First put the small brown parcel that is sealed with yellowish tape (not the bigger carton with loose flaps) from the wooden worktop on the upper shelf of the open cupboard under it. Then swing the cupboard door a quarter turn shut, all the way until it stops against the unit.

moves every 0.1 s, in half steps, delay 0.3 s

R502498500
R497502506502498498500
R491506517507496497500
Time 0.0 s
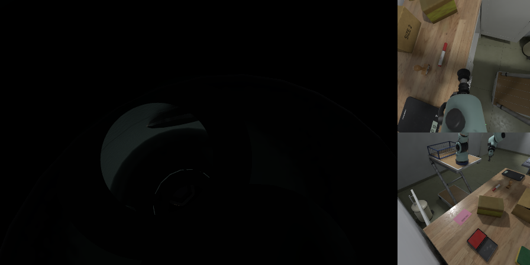C541 R494526264478570568596505527040e554415253

R483512534511492492500
R472518553516488488500
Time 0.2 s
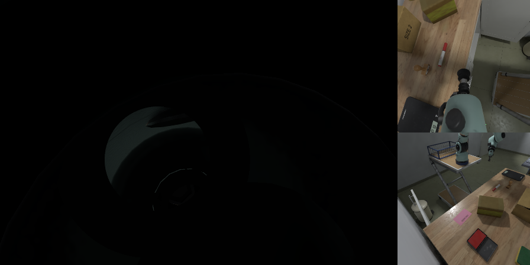C541 R494526264478570568596504527040e554415253

R462522565520484485500
R459526571523482481500
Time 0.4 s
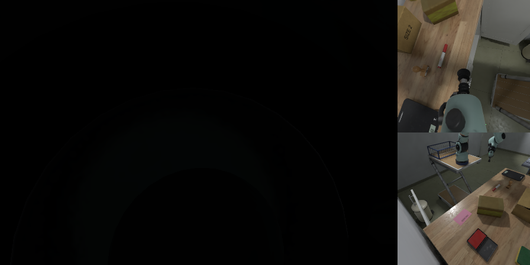C541 R493527267477568569596502529040e552416254

R457528577523482481500
R457528577525482483500
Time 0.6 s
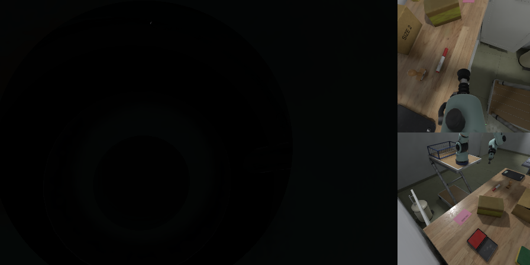C541 R489530274477565572594495534040e547418256

R459528575525480483500
R457528575525480481500
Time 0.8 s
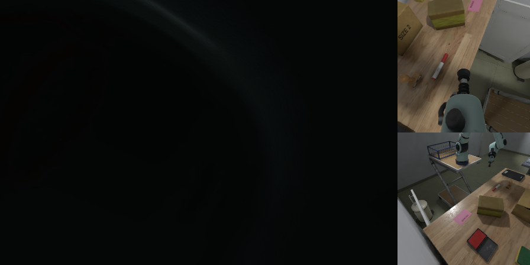C541 R484533282477560576591484540040e541422258

R459526575525480481500
R459526575525480481500
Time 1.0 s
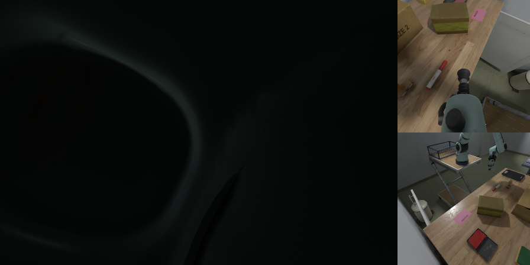C541 R479536290476555580586475544040e534426260

R459526575527480482500
R459526573527482484500
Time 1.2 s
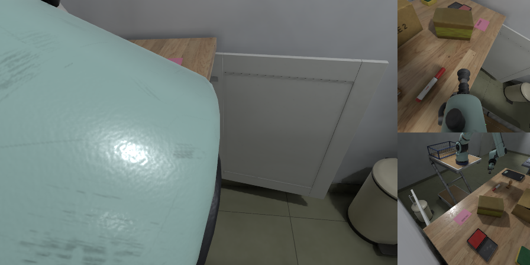C541 R474540299474549583581464547040e528431263

R459526573525482483500
R461526573525480481500e461550529
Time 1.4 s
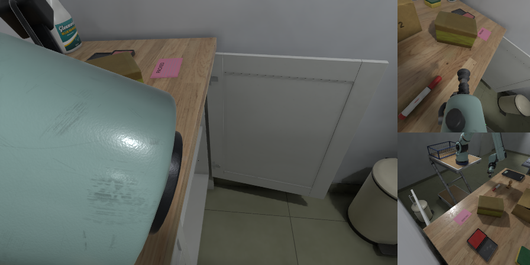C541 R469543307471543585574454549040e523435265

R464524568525482483500
R467520560520484487500
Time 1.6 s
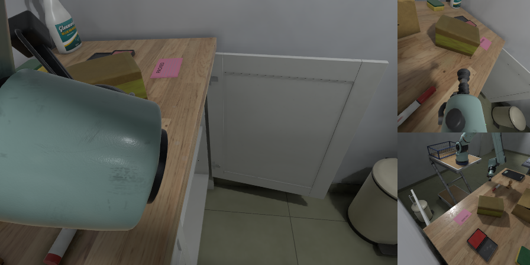C541 R464546315468537587567444549040e517441267

R475514547516486488500
R485510532511490492500
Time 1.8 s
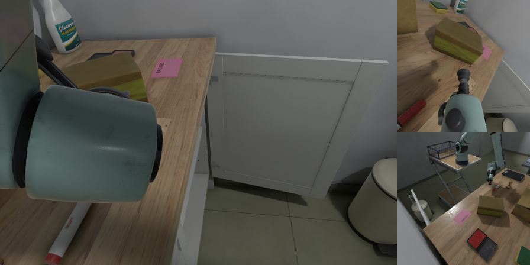C541 R460549324464531588560435548040e513447270

R491504517507494497500
hold
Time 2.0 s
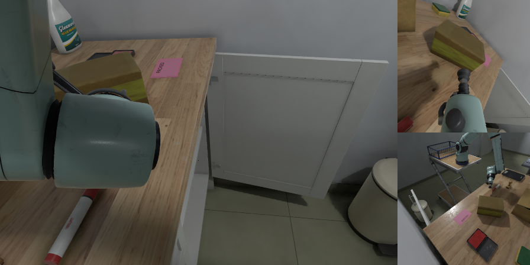C541 R456551330460527588554429546040e510452272

R502498500502500500500
R502498498
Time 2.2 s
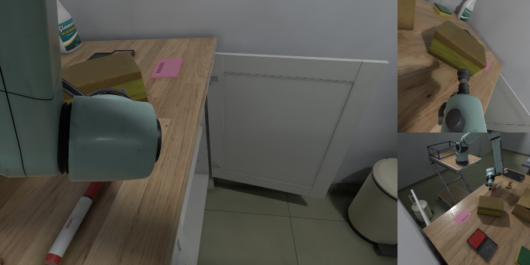C541 R455553333458525587550426545040e508454274

hold
R497500506
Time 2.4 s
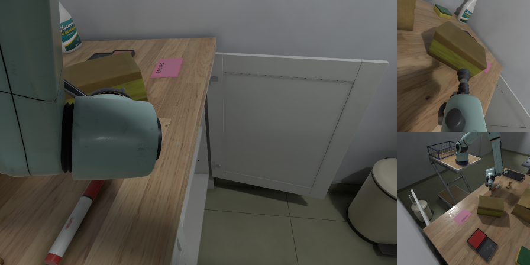C541 R454553333458524587550426545040e508455274

R489508519504502503460
R479516535508504503500
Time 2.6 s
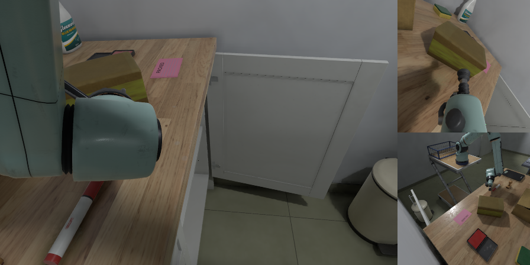C541 R454553333458524588550426544040e507455274

R471522548510504503500
R473518549511504506500
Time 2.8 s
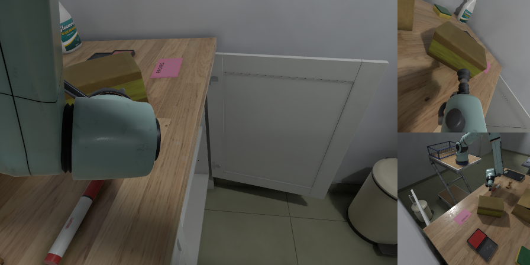C541 R454553335458523588550426544040e507456274

R480510540509502505500
R486504528506500503500
